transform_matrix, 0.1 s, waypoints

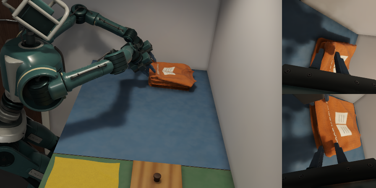R 623 103 883, 68 13 -72, 73 -28 63, 32. L 676 232 882, 64 -3 -76, 73 -28 62, 32. Base. Camera 3 -1383 1708, 31 80 -51, 94 -32 8
right matrix: 0.122 0.726 0.676 0.623 0.949 -0.284 0.135 0.103 0.290 0.626 -0.724 0.883; gripper: 0.032
left matrix: 0.233 0.729 0.644 0.676 0.959 -0.281 -0.029 0.232 0.160 0.624 -0.765 0.882; gripper: 0.032
base: 0.000 0.000 0.000

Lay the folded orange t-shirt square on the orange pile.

right matrix: 0.110 0.714 0.692 0.612 0.952 -0.276 0.134 0.108 0.287 0.643 -0.710 0.891
left matrix: 0.238 0.745 0.623 0.665 0.957 -0.289 -0.021 0.237 0.165 0.601 -0.782 0.889
